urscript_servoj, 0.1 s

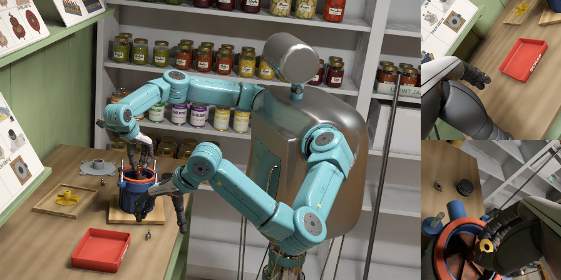R joints 103 17 -106 63 113 -116 -164, 484 -189 1030, -1 1 -100, -87 -49 0, 16, tips 16 30 124, 25 61 126, 6 61 125. L joints 60 48 -26 95 77 -90 -15, 529 291 1090, 0 0 -100, -71 71 0, 96, tips 15 12 123, 21 -106 124, 4 -106 125. Torso joints 337. Base. Camera 861 1459 1760, -33 -88 -35, -94 31 9
servoj([1.7973, 0.2891, -1.8557, 1.1005, 1.9806, -2.0247, -2.8546]) # right
rq_move(214) # right
set_thumb([0.016, 0.030, 0.124]) # right
set_index([0.025, 0.061, 0.126]) # right
set_middle([0.006, 0.061, 0.125]) # right
servoj([1.0505, 0.8350, -0.4500, 1.6650, 1.3401, -1.5666, -0.2657]) # left
rq_move(0) # left
set_thumb([0.015, 0.012, 0.123]) # left
set_index([0.021, -0.106, 0.124]) # left
set_middle([0.004, -0.106, 0.125]) # left
set_torso([0.337])
set_base([0.000, 0.000, 0.0000])

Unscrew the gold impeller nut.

servoj([1.8291, 0.2813, -1.9125, 1.1096, 2.0181, -1.9939, -2.8481]) # right
rq_move(253) # right
set_thumb([0.016, 0.036, 0.122]) # right
set_index([0.024, 0.057, 0.125]) # right
set_middle([0.006, 0.058, 0.124]) # right
servoj([1.0496, 0.8361, -0.4490, 1.6667, 1.3408, -1.5667, -0.2653]) # left
set_base([0.000, 0.000, -0.0002])
